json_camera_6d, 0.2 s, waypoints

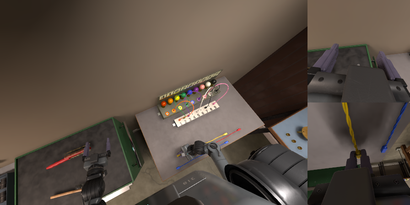R 203 406 849, -45 56 70, 50 80 -32, 13. L -304 222 598, -27 -66 70, 96 -14 25, 94. Base. Head -25 68. Camera 988, 0 -37 -93
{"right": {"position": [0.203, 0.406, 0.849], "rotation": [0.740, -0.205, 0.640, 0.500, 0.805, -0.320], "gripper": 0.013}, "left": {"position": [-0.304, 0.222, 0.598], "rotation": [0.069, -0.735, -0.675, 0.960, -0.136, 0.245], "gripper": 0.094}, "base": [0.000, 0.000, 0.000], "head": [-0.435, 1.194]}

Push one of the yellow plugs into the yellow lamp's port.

{"right": {"position": [0.213, 0.387, 0.834], "rotation": [0.722, -0.350, 0.596, 0.602, 0.743, -0.292], "gripper": 0.000}, "left": {"position": [-0.304, 0.222, 0.598], "rotation": [0.069, -0.735, -0.674, 0.960, -0.136, 0.246], "gripper": 0.094}, "base": [0.000, 0.000, 0.000], "head": [-0.433, 1.194]}
